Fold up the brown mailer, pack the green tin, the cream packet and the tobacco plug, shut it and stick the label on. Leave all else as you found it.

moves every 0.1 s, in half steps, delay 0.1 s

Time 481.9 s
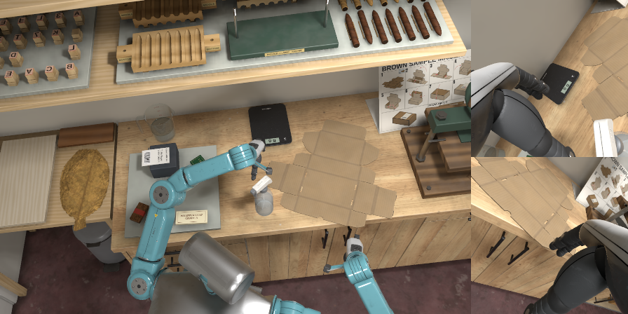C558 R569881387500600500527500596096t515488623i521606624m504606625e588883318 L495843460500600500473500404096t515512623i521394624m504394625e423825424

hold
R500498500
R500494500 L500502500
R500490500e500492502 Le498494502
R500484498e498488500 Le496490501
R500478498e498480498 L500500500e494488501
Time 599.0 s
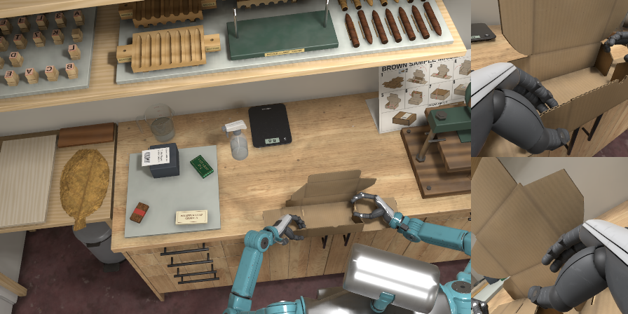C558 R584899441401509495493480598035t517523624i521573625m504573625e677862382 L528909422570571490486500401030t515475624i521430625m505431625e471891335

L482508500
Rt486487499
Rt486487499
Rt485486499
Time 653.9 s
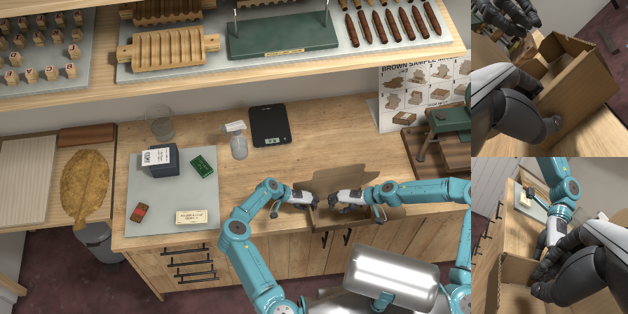C558 R563884433474596504409474532020t515529625i521564626m504564626e651802403 L540908447524597502403524492008t516457621i521434625m504434625e475837390

R476500489523484476500
R472500488523482476500
R453502488523478480500
R431506489519474486500
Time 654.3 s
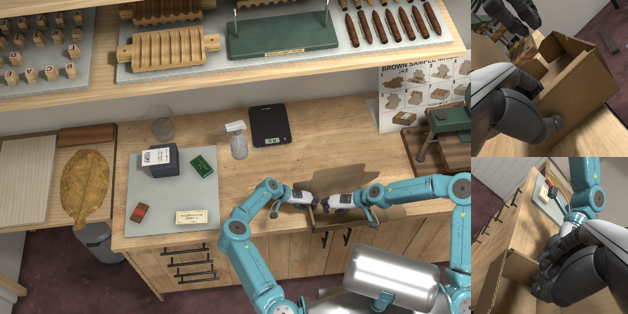C558 R558884432489598519402486516020t515529625i521564626m504564626e635793402 L540908447524597502403524492008t516457621i521434625m504434625e475837390

R412510490514470491500
R408518489512468492500
R429528495509476496500 Lt503482491i499516495
R456536503505486497500
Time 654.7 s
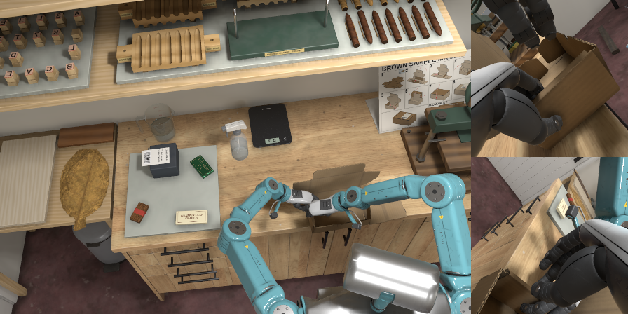C558 R540887430491596527401493493020t515529625i521564626m504564626e617796402 L539908447524597502403524492008t516457621i521434625m504434625e475837390

R482532506502494498500
R495522505502498500500
R500510502
R502502502
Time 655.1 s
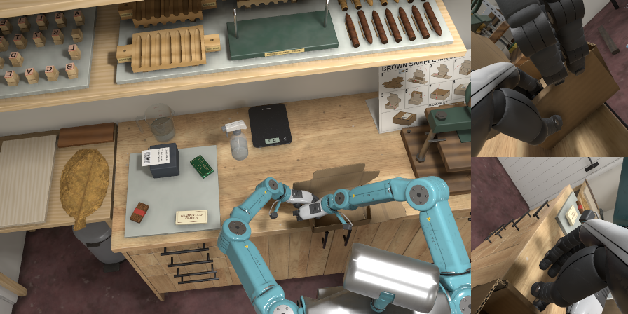C558 R537893431491595528401494489020t515529625i521564626m504564626e615800404 L540908447524597502403524492008t516456621i521434625m504434625e475837390

hold
hold
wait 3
L500498498
hold
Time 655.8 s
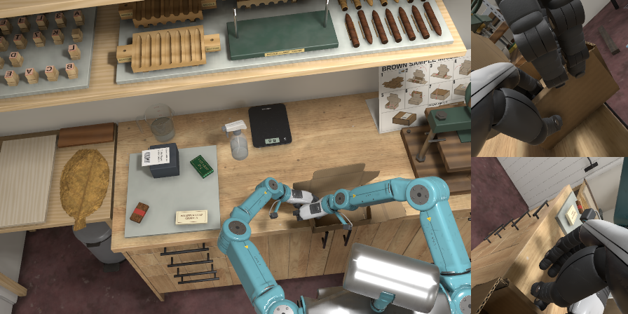C558 R537893431490595528401493489020t515529625i521564626m504564626e615800404 L540908447524597502403524492008t516456621i521434625m504434625e475837390

hold
hold
R503504503500498500500 Lt502487494i500513496m500506498
R507508504500494500500 Lt502490496i500511497m500504499
R511512504500490500500 Lt501492497i500509498
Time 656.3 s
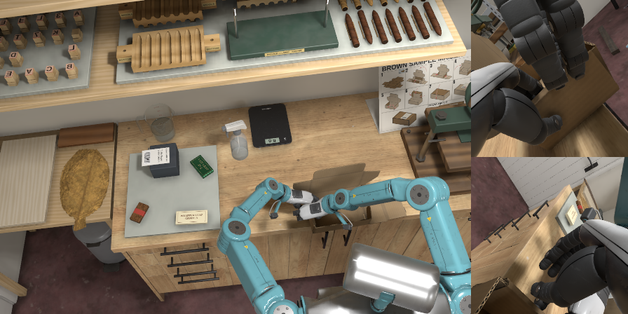C558 R538894432490595528401493487020t515529625i521564626m504564626e616802404 L540908446524597502403524492008t517457621i521433625m504434625e475837390

R515516507500488500500 Lt501493497i499508498m500503499
R511518506 Lt501494497
R508520502 Li500507498m500502499
R506524501t500496501 Lt501494498
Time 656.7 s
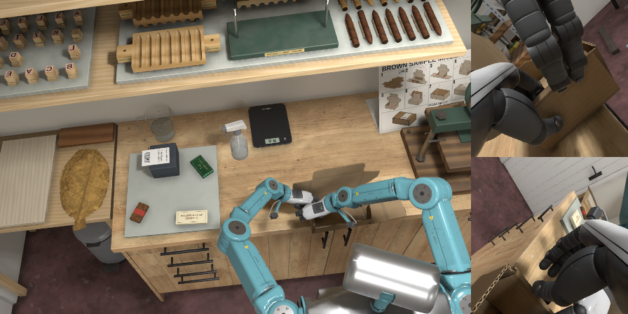C558 R539896432488595528402493482015t514534623i521564626m504564626e618804406 L540908446524597502403524492010t516458621i521433625m504434625e475837390

R503528503t501494501m500500499 Lt501493498m500503499
R503528503t502491502
R503526503t502488503
Rt502486503 Lt500495498
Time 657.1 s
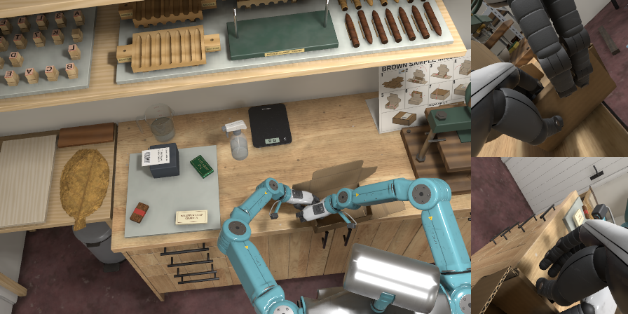C558 R540899432489595528402494482013t515536622i521564626m504564625e618807406 L540908446524597502403524492009t518457621i521432625m504434625e475837390

Rt502488503 Lt498496498i499509498m500501500
Rt501488503
Rt501489502
hold
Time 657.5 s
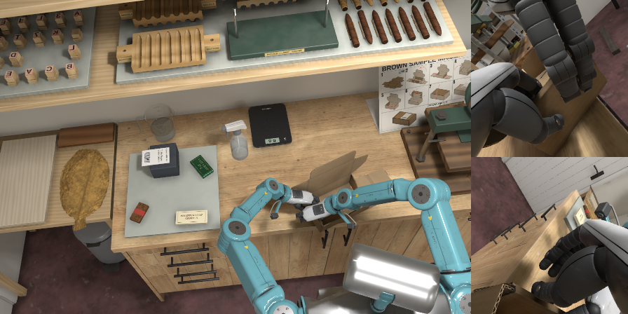C558 R540899433488595528402493482020t515529625i521564626m504564625e618807406 L540908446524597502403524492009t519457621i520431626m504435625e475837390

Lt497496499
Lt496496499
Li501510498
hold
R504500501
R504492501 Lm501500500
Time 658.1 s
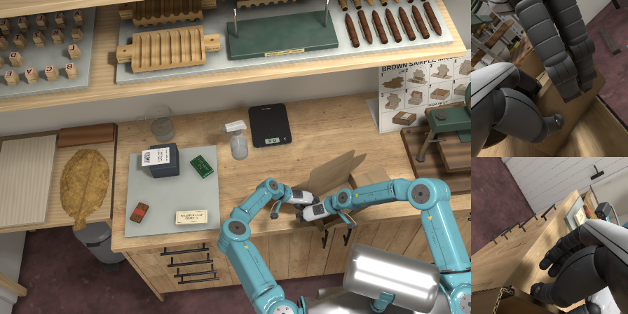C558 R540899433489595528402494482021t516528625i521564626m504564625e618807406 L540908446524597502403524491009t518457622i521431626m504435625e475837390

R504480501t500493501 Lt496497498
R507468504t499494501
R511470506t499496500 L496500499
R517484508t499499500 Lt495496498i500509498m500502499
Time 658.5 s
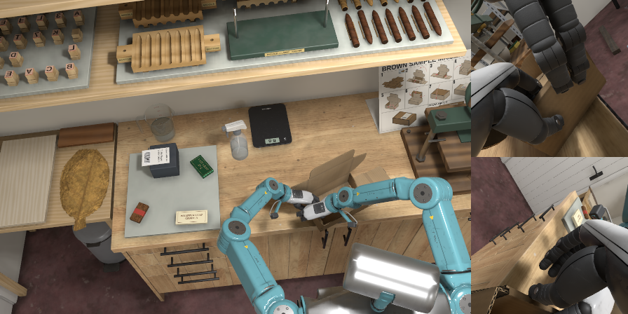C558 R541895433488595528402493482026t516524626i521564626m504564625e620803405 L540908446524597502403524491010t518458622i521432626m505435625e475837390

R515494505t499504499
Rt499506499 Lt500493498i500504499m500505498
hold
hold
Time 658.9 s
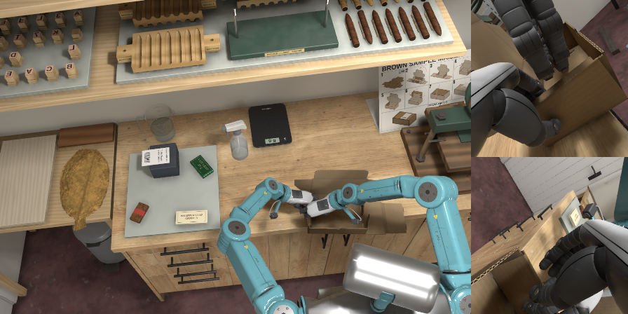C558 R543893434488595528402493482022t515528625i521564626m504564625e621802405 L539908446524597502403524492009t513459622i521435625m505434625e475837390

R492500500500504500500 Lt503492497
R486502499500508500500t500501500
R478504497500512500500
R472504496500516500500
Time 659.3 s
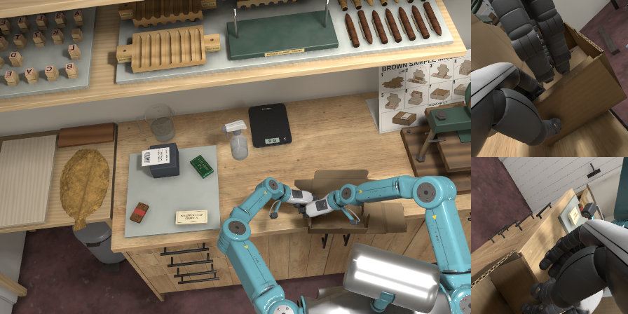C558 R541894434490595528401493486021t515529624i521564626m504564625e618802405 L540908446524597502403524492009t514458622i521435625m505434625e475837390

R474502497500514500500
R482502496500510500500 Lt503493498
R492504498500506500500
R496506499
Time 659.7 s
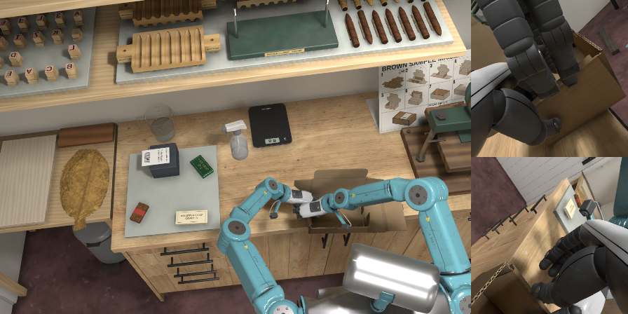C558 R537894433492596529400494495020t515529625i521564626m504564625e613801403 L540908446524597502403524492009t514458622i521435625m505434625e475837390

hold
R500504500
R500504500
R500504500 Lt504493498
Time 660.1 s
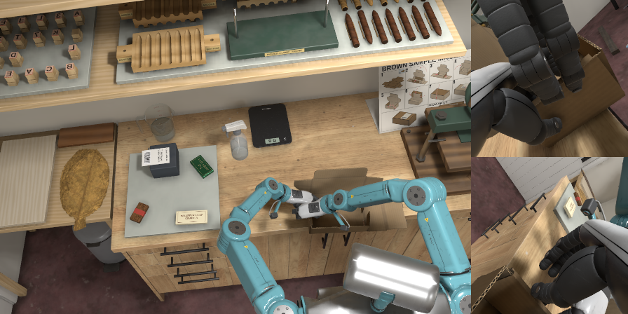C558 R536895433492595529400494495020t515529624i521564626m504564625e613802404 L540908446524597502403524492009t514458622i521435625m505434625e475837390

R500504500
R500506500
hold
R502508498t501499500
hold
R500508500
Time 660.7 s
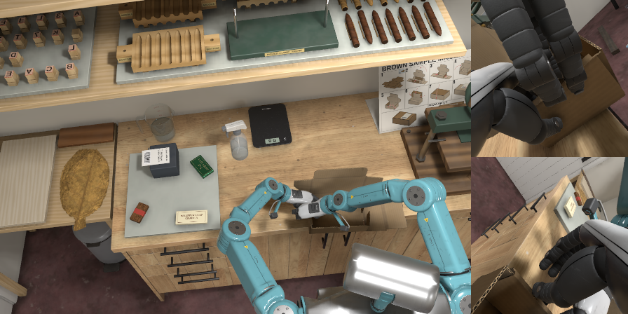C558 R536896433492595529400494495018t514531624i521564626m504564625e613802404 L539908446524597502403524492009t515458622i521435625m505434625e475837390

Rt502497501
hold
Rt503496501
hold
Lm499504499
R502504498t503495502
R502496498
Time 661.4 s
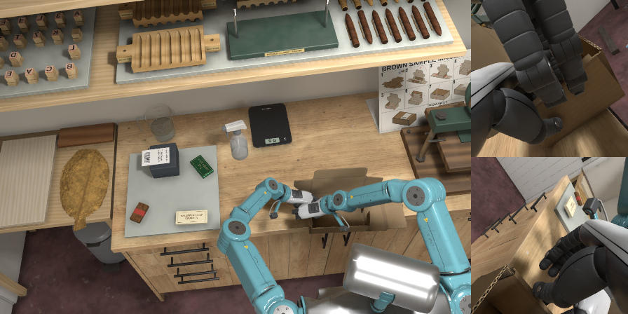C558 R536896433493595529400494495018t514531624i521564626m504564625e613802404 L539908446524597502403524492009t515458622i521435625m504434625e475837390

R504492499t503495502 L500500500
R507490497t502496501 Lt503493497i499506499m500505499
R507492497t501498500
Rt499501499
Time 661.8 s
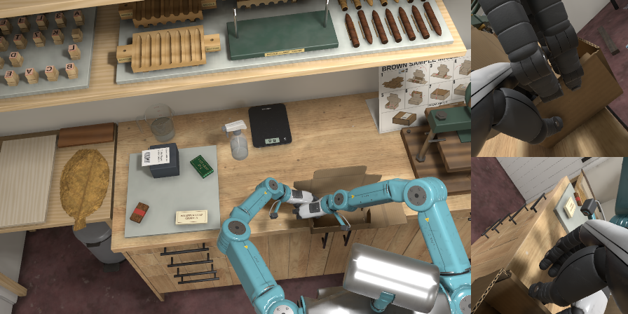C558 R537894433492595529400494495023t517526626i521564626m504564625e614800403 L540908446524597502403524492009t516458622i521434626m504434626e475837390

Rt498503499
hold
hold
R504502499
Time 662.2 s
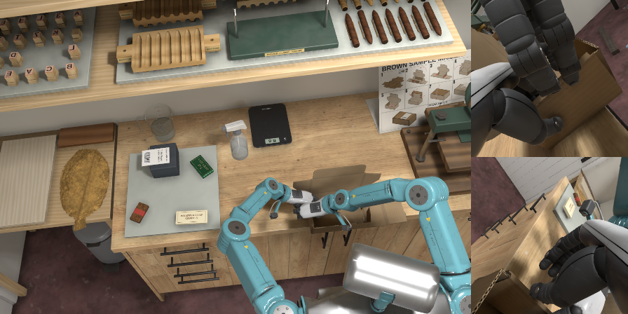C558 R537894433492595529400493495021t515528625i521564626m504564625e614800403 L540908446524597502403524492009t516458622i521435626m504435626e475837390

R507504497
R506506499
R502508500
R502508500
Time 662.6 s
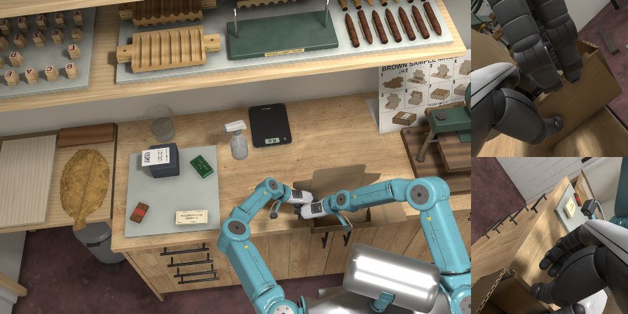C558 R539895432492596529400493495021t515529625i521564626m504564625e615801404 L540908446524597502403524492009t516458622i521435626m504435626e475837390

R502508500
R502508500
R502508500
R502508500
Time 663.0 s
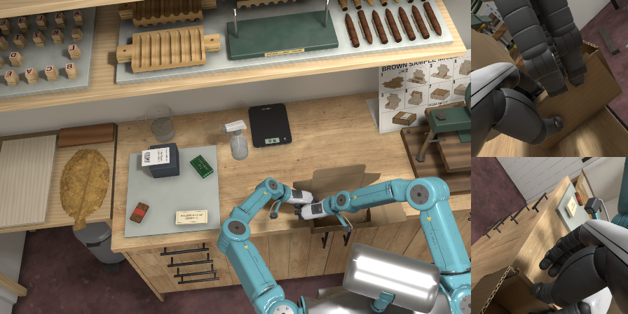C558 R539896432492595529400493495020t515529625i521564626m504564625e616802404 L540908446524597502403524492009t516458622i521435626m504435626e475837390

R502510500
R502510500t501500500
hold
hold
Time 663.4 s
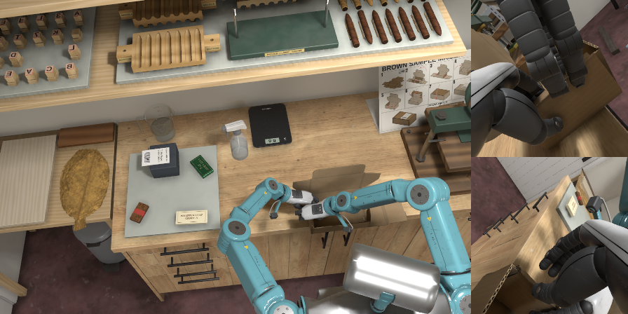C558 R539897432493595529400494495020t514529624i521564626m504564625e616803405 L540908446524597502403524492009t516459622i521435626m504435626e475837390

hold
R498508500499500496500
R496508499500500490500
R494510499501500486500t502501500
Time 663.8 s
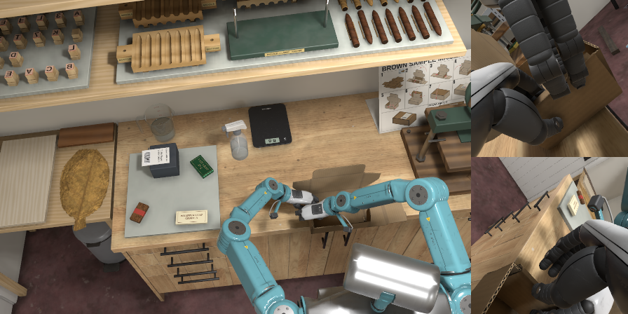C558 R539897433496596529400497495020t514529624i521564626m504564625e613801403 L540908446524597502403524492009t516459622i521435626m504435626e475837390

R494512499501500486500
R496512499501498486500t503501500 Lt503491497m501502499
R498514500501500486500e466498487
R498516500e480508496
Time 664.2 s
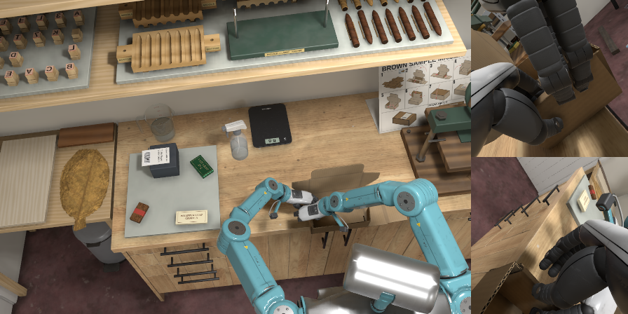C558 R539898432505595530400507495021t514529624i521564626m504564625e604798399 L539908446524597502403524492009t516459622i521435626m504435626e475837390

R498518500
R498512500500500498500
Rt502503500
Rt501504500
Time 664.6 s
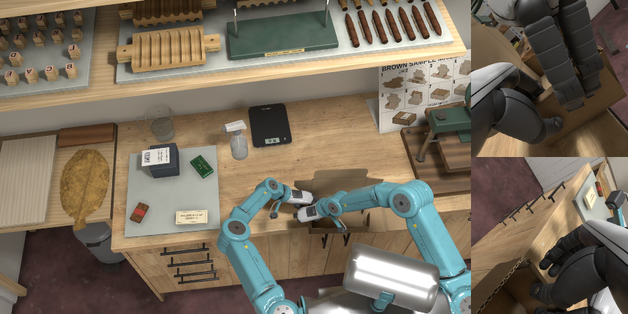C558 R539900432507595531401509495021t516528625i521564626m504564625e602799399 L539908446524597502403524492009t515458622i521435626m505434626e475837390

hold
hold
R500490500
R500478500t499503499i500496499m500498500
R500472500t499502499i500494499m500496500
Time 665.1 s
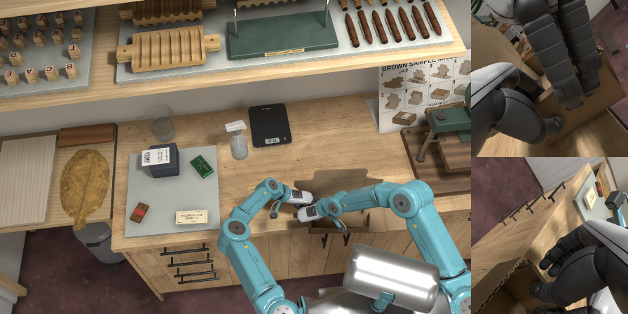C558 R539899432507595531401509495020t517529625i521564626m504564625e603797398 L539908446524597502403524492009t515458622i521435626m505434626e475837390

R502474500i500495500
R506484501500498500500i500496500m500496500
R508492502t499499500i500496500m500496500
R510498502500496500500i500495500m500496500
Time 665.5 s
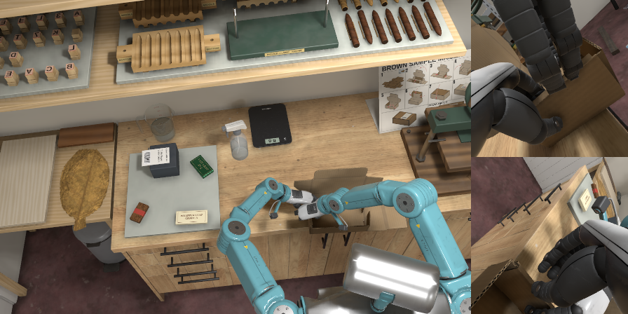C558 R540894432507595531401509494013t516531624i521558625m504560625e605795398 L540908446524597502403524492008t516458622i521435626m505434626e475837390

R512498501500494500500i500496500m500496500e526504512
R510500500500494500500i500495500m500495500
R508500502500496500500i500496500m500495500
R504500501m500495500
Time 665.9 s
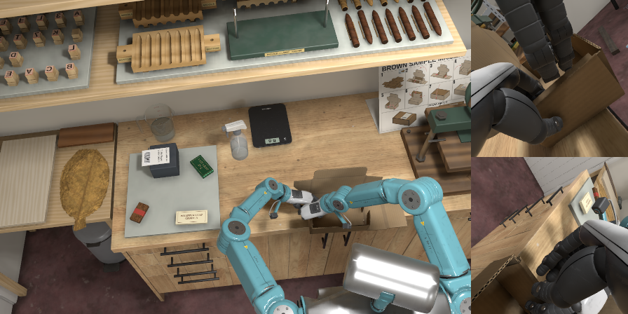C558 R542894433506595531401509491009t515530624i521553626m504554625e609796400 L540908446524597502403524492008t516458622i521435626m505434626e475837390

Rt501508498i500496498m500499499
Rt500503500i500499500m500499500
Rt500504500
Rt500502501
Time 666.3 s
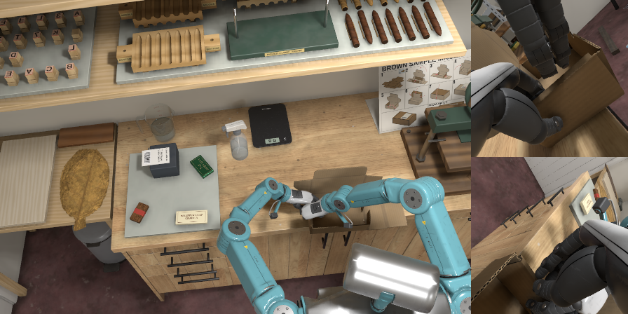C558 R542894433505595531401509490002t515534624i521550625m504551625e609796400 L540908446524597502403524492008t516458622i521435626m505434626e475837390

Rt500504501
Rt500504501
R498502500t500505500
R494504501t500506500
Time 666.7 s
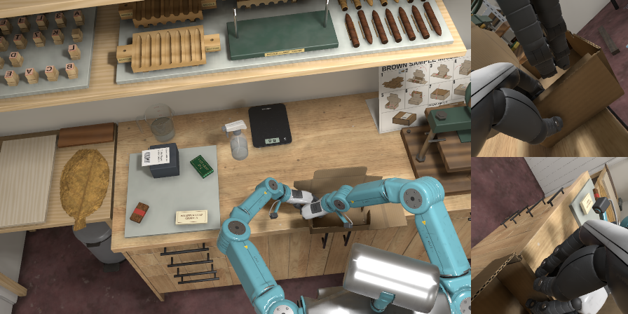C558 R542894433505595531401509490000t515537625i521550626m504551625e609796400 L540908446524597502403524492008t516458622i521435626m505434626e475837390

R492508500t501511496i499494497m501496498
R492510498t502520492i499487494m501493497
R496510499t502520491i499486494
R498510500t502513495i499491496m500497499
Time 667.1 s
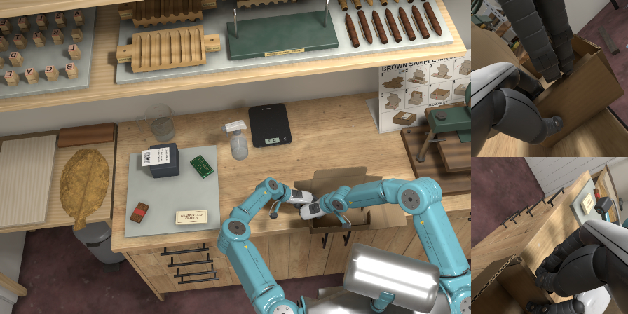C558 R540896433506595531401509490000t515543624i522550625m505548624e607797400 L540908446524597502403524492008t516458622i521435626m505434626e475837390

R500510500t500503499i498497499m499500500
R502510500t500500499e507512508
R502512500t501505498i498493498m500498500
R503516503t501506498i498492497m501498499
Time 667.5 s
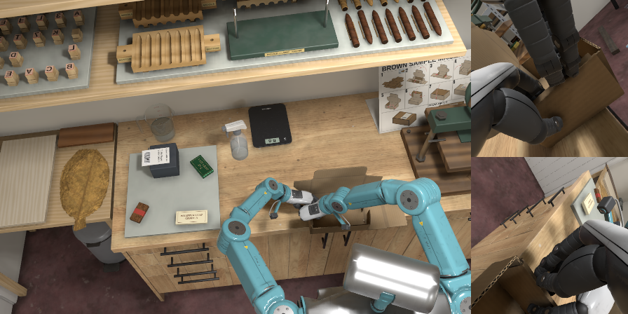C558 R540896433505595531401509491000t514542623i522550626m504549625e608798401 L539908446524597502403524492008t516458622i521435626m505434626e475837390

R504518501t502508498i498491497
R503520503t502505499i499494498
R503522503
Rt502505499m500499500
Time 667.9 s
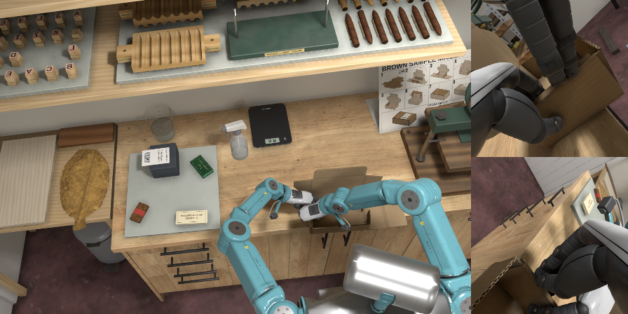C558 R540896432505595532401509491000t514542624i522549625m505549625e608798401 L539908446524597502403524492008t516458622i521435626m505434626e475837390

hold
hold
R503516503m500498499 Lt504485494i500510497m500506499
R505508503 Lt505477488i499515494m500509497
R507492495498498500500 Li499516494
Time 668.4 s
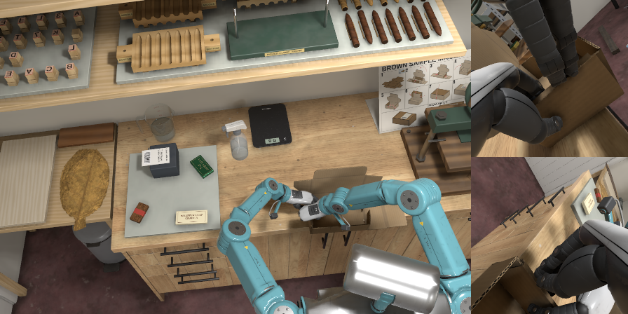C558 R540896432506595531401509491000t514542624i522549625m504549625e608798401 L539908446524597502403524492005t516456622i521437625m505435626e475837390

R512478484e519478496 Lt505477488m500509497
R519478461t501504499i499499499m500501500 Lt505479489
R527490442
R530504435t501505499i499498499m500500499 Lm500507497
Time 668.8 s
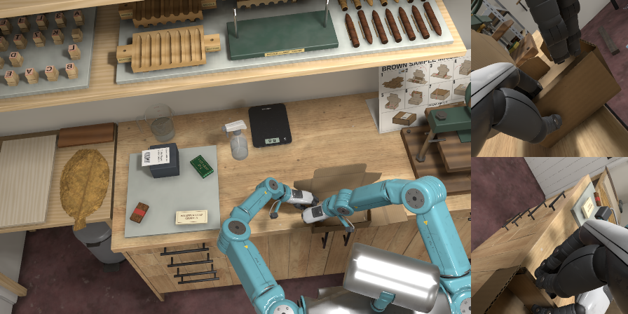C558 R544893425505595531401509490000t514541624i521549625m504549625e608791397 L540908446524597502403524492004t516455621i520437625m504436626e475837390

R529512439t502506498i499497499m500499499e483468474
R524528456t502507498e496500499
R516542475t502509497i500496498m500498499e503526517
R507542495e507536524
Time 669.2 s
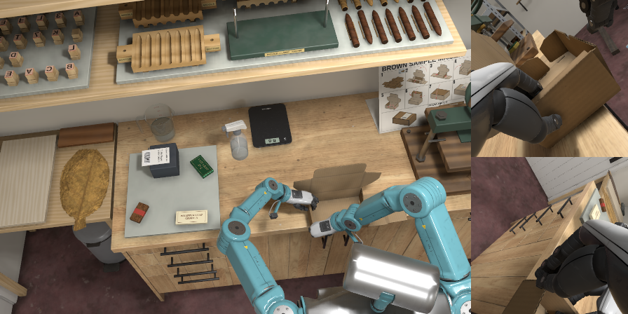C558 R549900415505595531401509490000t514541624i521549625m504549624e606789395 L540908446524597502403524492003t516455621i520437625m504437625e475837390

R502532511t501502499i500499499m500500501e510534522
R499516516t501501499i500501500e509522516
R499506512i500502500e506512509
R498500510m500500499e505506505
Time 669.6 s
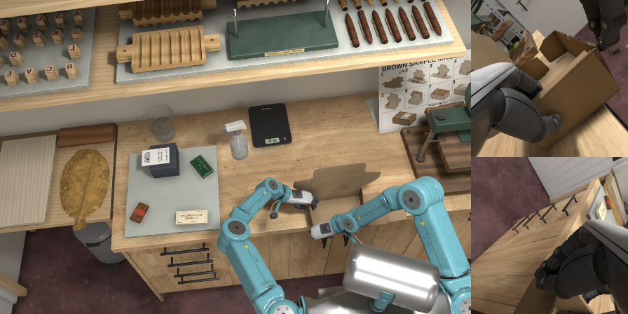C558 R549903418505595531401509490000t513540624i521548625m504549625e608794399 L539908446524597502403524492003t516455621i520437625m504437625e475837390

R498500510t501503499i500501500
R500500508t501504499
R500500510
hold
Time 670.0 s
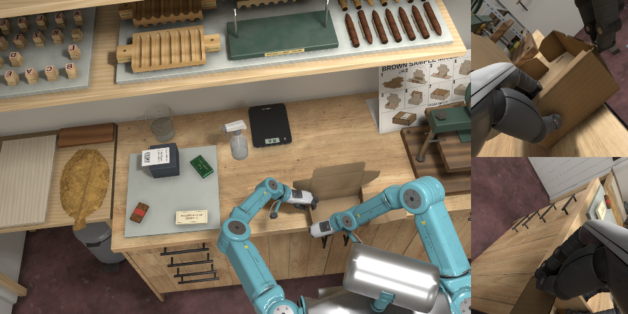C558 R549903419505595531401509490000t513540624i521548625m504549624e609795400 L539908447524597502403524492003t516455621i520437625m504437625e475837390

R500500508
Rt501503499 Lt504478489m500507498
hold
Ri501502500
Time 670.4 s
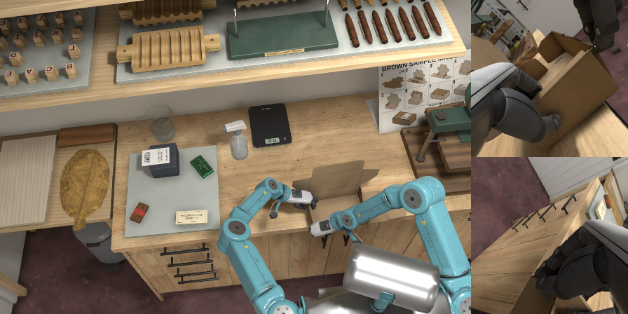C558 R549903420505595531401509490000t513539624i522548625m504548624e609795400 L539908447524597502403524491003t516455621i520436625m504437626e475837390

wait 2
R499502506 L503502495
R500502508 L503504495
R500502510m500501501e509508506 L501506494
R501502513 L501506494
R501502515
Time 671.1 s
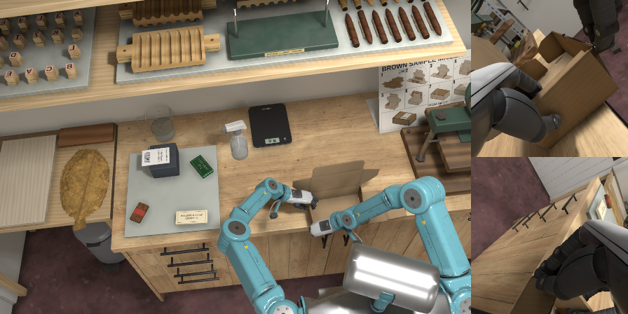C558 R549903420505595530401509489000t513539624i522548625m504548624e610796401 L539908447524597503403524491003t515455621i520436625m504436626e475837390

R499500516
R499500516
L504504491
R501500515 L504504489
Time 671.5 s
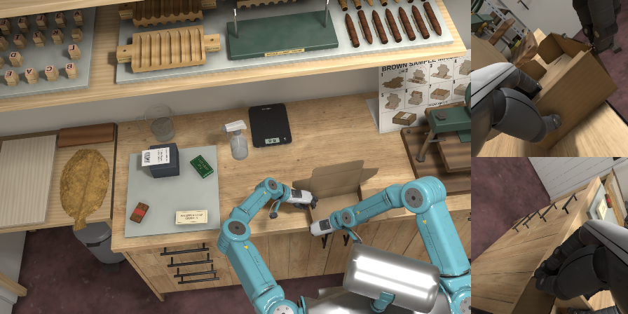C558 R549904421505595530401509489000t514539624i522548625m505547623e611797401 L539908447524597503403524491003t515455621i519436625m504437626e475837390

hold
R499500514
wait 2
Lt504483491i501512496m501505498
Lt503486493i501510497m501504498
Lt503489495i501508498m500503499
Lt503490496i501507498m500503499
Lt503492496
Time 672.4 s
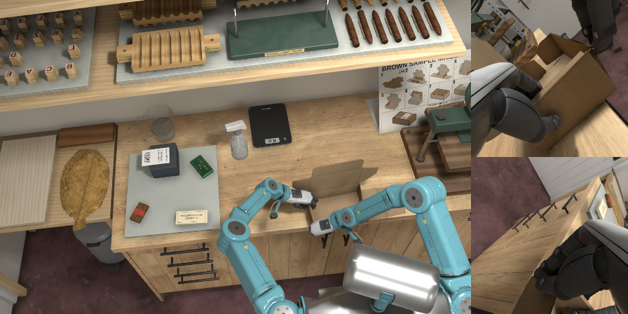C558 R549904421505595530401509489000t514539624i522548625m505547623e611797401 L539908447524597503403524491005t514455621i520435625m504436626e474837390

Lt504493497i501506498m500503499
Li500506499
Lt504493498m500502499
Lt504494498
